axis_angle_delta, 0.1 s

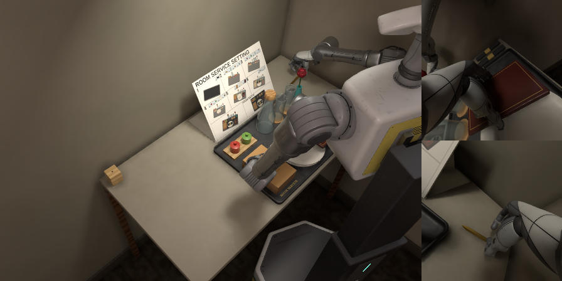R 782 -220 46, 0 0 -100, 85 52 0, 12, tips 16 31 122, 18 70 123, 7 47 80, -11 44 72. L 411 -79 75, 1 -1 -100, -41 91 -2, 104, tips 9 11 133, 25 -111 135, 7 -111 135, -11 -111 131. Base. Camera -421 700 1282, 59 -22 -78, -34 -94 0

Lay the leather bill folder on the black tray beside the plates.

right position: 0.0 0.0 0.0; rotation: -0.99 -0.05 0.13 0.1; thumb: 0.1 0.0 0.0; index: 0.0 0.0 0.0; middle: 0.0 0.0 0.1; ring: 0.0 0.0 0.0
left position: 2.2 -5.1 -0.7; rotation: -0.86 -0.49 0.17 0.5; gripper: 9.2; thumb: -0.2 -3.1 0.4; index: 0.0 1.6 0.3; middle: 0.0 0.9 0.1; ring: 0.0 0.7 0.1
base: 0.0 0.0 0.0
